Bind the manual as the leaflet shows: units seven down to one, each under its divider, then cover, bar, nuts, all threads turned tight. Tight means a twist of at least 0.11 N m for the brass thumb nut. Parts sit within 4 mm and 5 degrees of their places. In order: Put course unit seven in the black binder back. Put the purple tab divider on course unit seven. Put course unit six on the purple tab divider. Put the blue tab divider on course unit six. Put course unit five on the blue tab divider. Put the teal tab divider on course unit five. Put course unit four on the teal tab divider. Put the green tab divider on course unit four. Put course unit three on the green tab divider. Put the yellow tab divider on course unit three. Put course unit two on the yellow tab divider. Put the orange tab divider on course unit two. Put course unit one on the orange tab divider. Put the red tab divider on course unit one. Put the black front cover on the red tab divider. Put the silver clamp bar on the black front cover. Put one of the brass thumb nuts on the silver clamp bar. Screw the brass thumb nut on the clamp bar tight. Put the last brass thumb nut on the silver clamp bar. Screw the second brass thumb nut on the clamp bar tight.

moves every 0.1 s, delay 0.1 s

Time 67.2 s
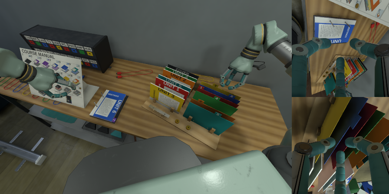C553 R603610354487597481444477420022t500481647i516509647m484510646e625562297 L408603343526589537455477586040t500528647i524486646m476486646e361556258 E487552

hold
hold
hold
R498499499 L498499499
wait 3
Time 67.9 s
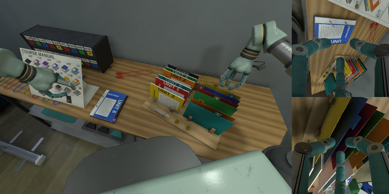C553 R603610354488597481443478421022t500481647i516509647m484510646e625562297 L408603343526589537455477586040t500528647i524486646m476486646e361556258 E487552

hold
R498501496503500498500
R497503494506500496500
R495507490512500492500
R493510487517500489500 L499499498
